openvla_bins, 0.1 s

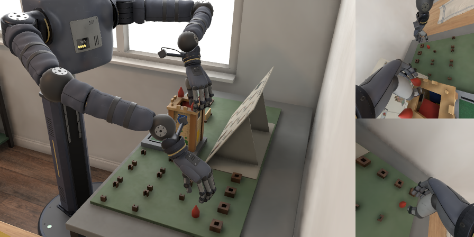R 57 210 1034, -2 88 48, 91 21 -35, 34, tips 15 22 125, 21 71 125, 4 72 125, -12 72 122, -28 73 109. L 57 -48 1257, 0 88 47, -35 -44 83, 33, tips 15 -23 124, 21 -71 126, 4 -71 126, -13 -71 122, -28 -73 109. Base. Camera 784, 2 -88 -48

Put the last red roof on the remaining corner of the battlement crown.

128 134 131 128 128 128 91 128 128 128 128 128 128 128 128 128 128 128 128 128 128 128 127 123 125 128 128 128 86 128 128 128 128 128 128 128 128 128 128 128 128 128 128 128 128 128 128
